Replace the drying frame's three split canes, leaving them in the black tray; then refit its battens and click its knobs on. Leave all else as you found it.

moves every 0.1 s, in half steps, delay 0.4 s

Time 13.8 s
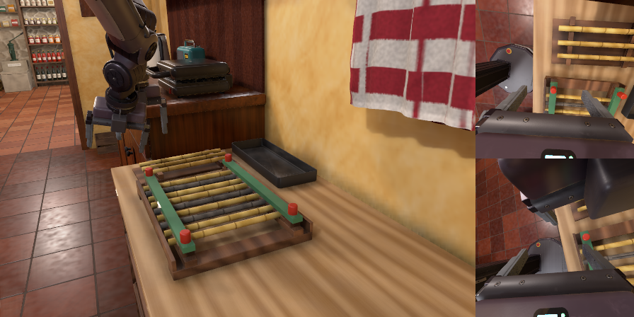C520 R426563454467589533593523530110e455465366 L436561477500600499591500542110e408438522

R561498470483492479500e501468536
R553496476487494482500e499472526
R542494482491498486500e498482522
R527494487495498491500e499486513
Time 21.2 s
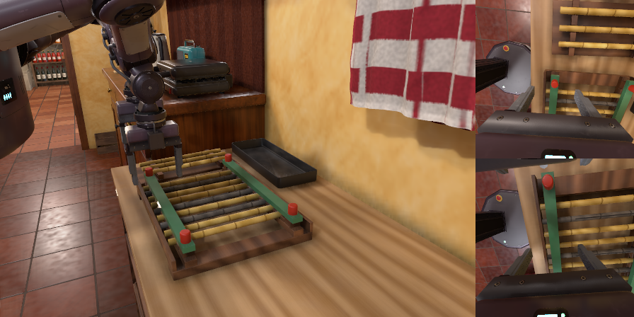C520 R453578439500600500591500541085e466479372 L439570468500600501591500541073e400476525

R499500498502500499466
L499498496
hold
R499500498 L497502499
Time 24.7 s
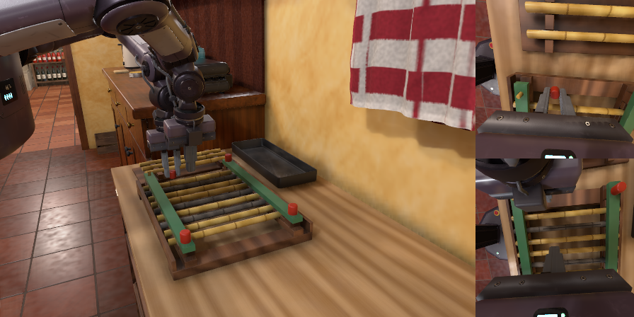C520 R473576452491598518591500542000e468482369 L454591475499600500591501542019e410486522

R556508534517500506500
R536512521512500504500
R516512509
R504510500
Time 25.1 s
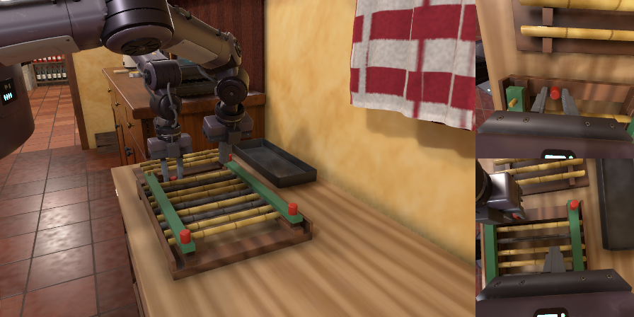C520 R493575464483592535591501542000e468489375 L454595475500600500591500542036e411488522

R499504498
hold
R497500497
hold
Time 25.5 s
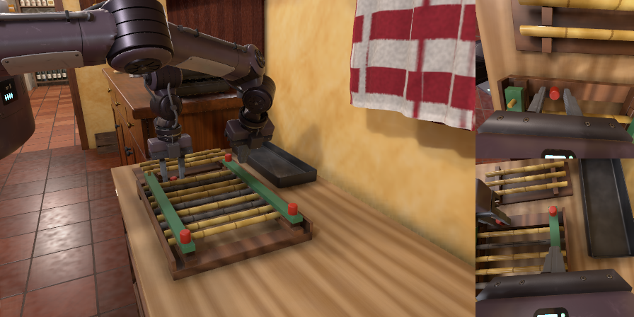C520 R502578469480588543591500542000e466496382 L454595475500600500591500542036e411488522

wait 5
L499480498
L502456499
R496498495 L512432504e489466500
L528418511e493460494
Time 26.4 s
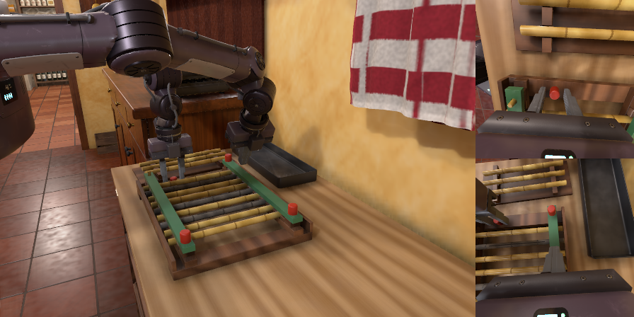C520 R502579470480588543591500542000e466496382 L454595475500600500591500542036e411488522

L551428521e504466488
L571452529e520478480
L584476536e534492472
L590492539e546500463
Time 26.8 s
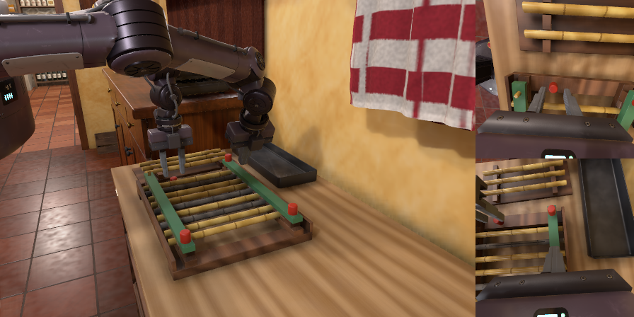C520 R502579470480588543591500542000e466496382 L456587475501600500591500542036e409484522

L587498538
L581498533
L561498526
L541498517
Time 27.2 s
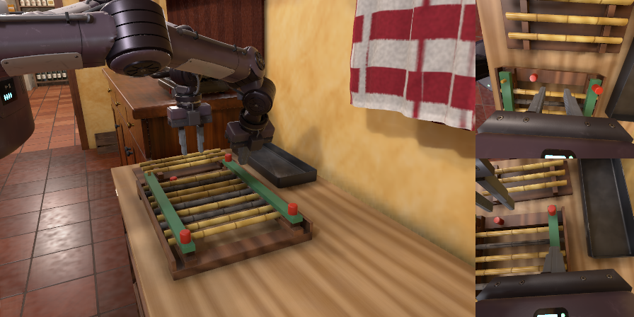C520 R502579469480588543591500542000e466496382 L471575482500600500591500542036e412478518

L523496509502500499500
L510498505
R497498497 L504500500
hold
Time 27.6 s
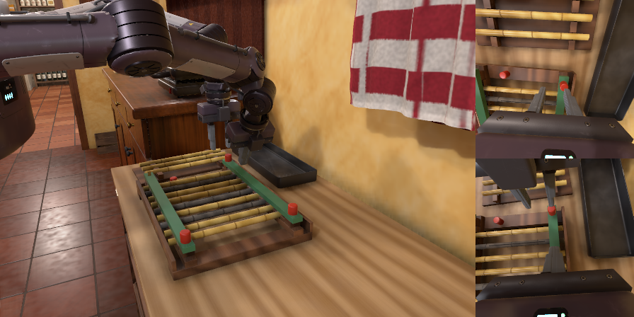C520 R503579469480588543591500542000e466496382 L488575490500600500591500542036e421480511

hold
hold
hold
hold
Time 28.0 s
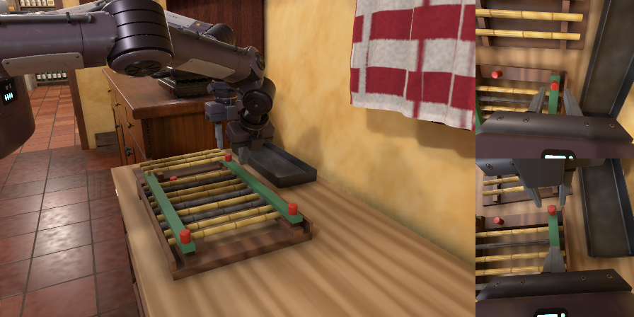C520 R502579469480588543591500542000e466496382 L492575492500600500591500542036e423480508

L496496500
hold
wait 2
R497512497 L497516497
R495526498 L497532499
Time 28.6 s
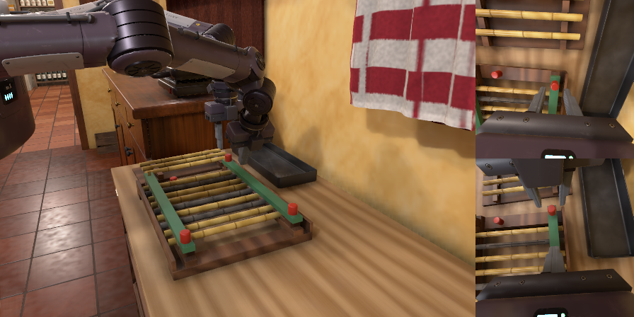C520 R502579470480588543591500542000e466496382 L492575492500600501591500542036e423480508

R495530498 L500538500
R497524497 L499534498500500500464
R497520497 L497524497
R499514496 L497514497
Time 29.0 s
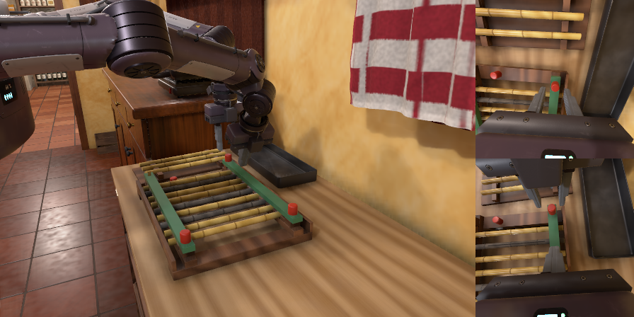C520 R502581470480588543591500542000e466497382 L492578492500600501591500542036e423481509

hold
hold
R499514496500502500500
hold
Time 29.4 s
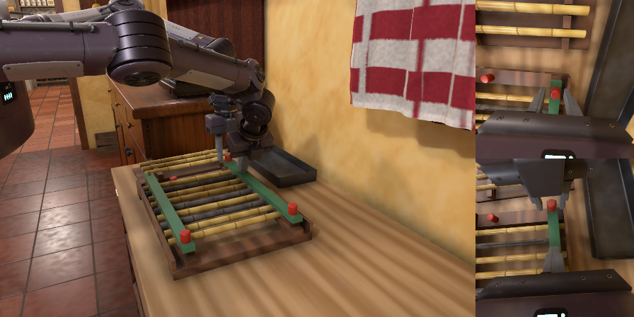C520 R502585470480588544591500542000e465500383 L492584492500600501591500542031e425485508

hold
hold
L497490499
L497480499
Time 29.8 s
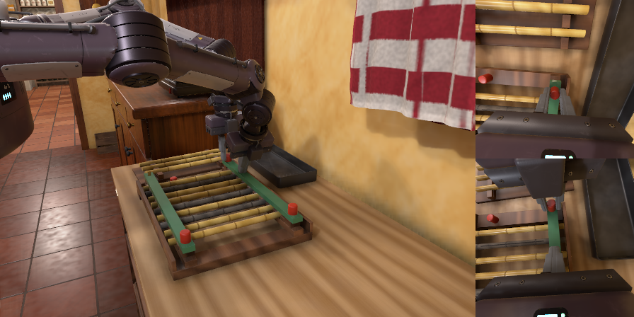C520 R502585470480587545591500542000e465501383 L492585492500600501591499542019e425486508

L497472499e499482496
L497476499
L499484498
hold
hold
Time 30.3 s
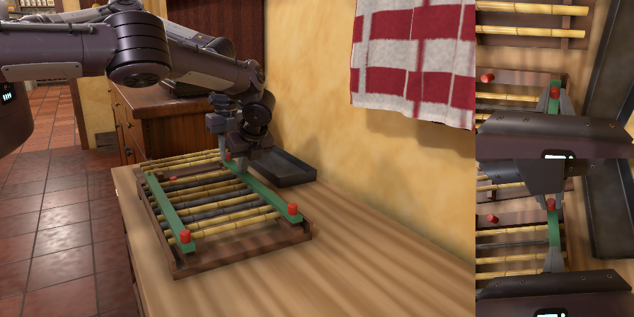C520 R502585470480587545591500542000e465501383 L492583492500600501591500542019e425485508

hold
hold
hold
L500502500
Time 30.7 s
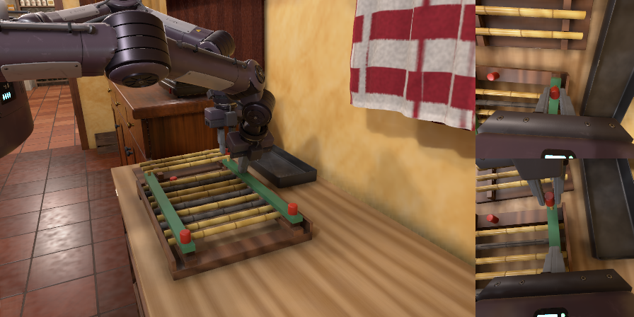C520 R502585470480587545591500542000e465501383 L492579492500600501591500542019e424482508

hold
L502500499
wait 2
R499494496 L490484495
R501474491497500499536 L477474490
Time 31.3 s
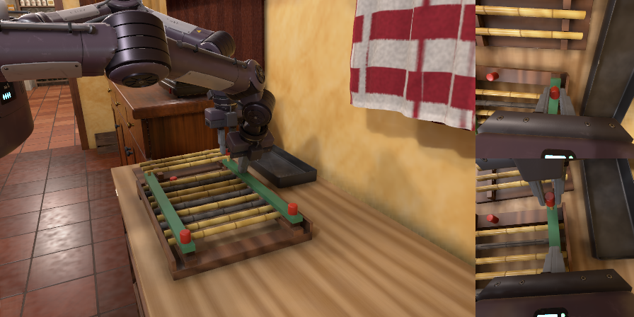C520 R502585470480587545591500542000e465501383 L492580492500600501591500542019e424482508

R509448469492500497500 L450492481
R520438439487500494500 L427520470
R532458415484500491500 L436552473
R540486402479500491500 L461572481e501532508
